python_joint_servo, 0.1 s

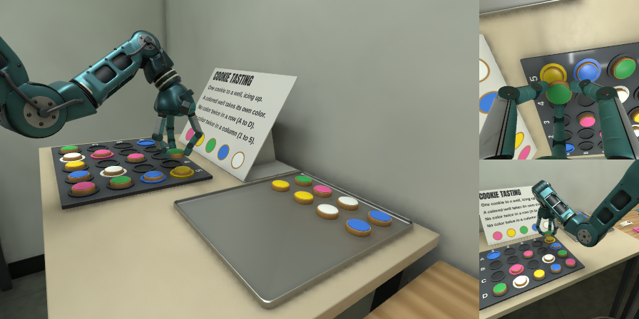R joints 33 24 97 -34 -97 -132, 421 -297 75, 0 0 -100, 5 100 0, 40, tips 0 -28 152, 24 14 152, -25 14 152. Torso joints 710. Base. Camera -257 -453 296, 94 -1 -33, 1 -100 5
arm.servo_j([0.581, 0.423, 1.700, -0.596, -1.699, -2.309])
arm.gripper.move(0.040)
arm.move_thumb(0.000, -0.028, 0.152)
arm.move_index(0.024, 0.014, 0.152)
arm.move_middle(-0.025, 0.014, 0.152)
torso.move(0.710)
base.move(0.000, 0.000, 0.000)

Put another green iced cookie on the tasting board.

arm.servo_j([0.585, 0.425, 1.702, -0.593, -1.700, -2.312])
arm.gripper.move(0.025)
arm.move_thumb(0.000, -0.021, 0.149)
arm.move_index(0.014, 0.008, 0.149)
arm.move_middle(-0.015, 0.008, 0.148)
base.move(0.000, 0.000, 0.053)
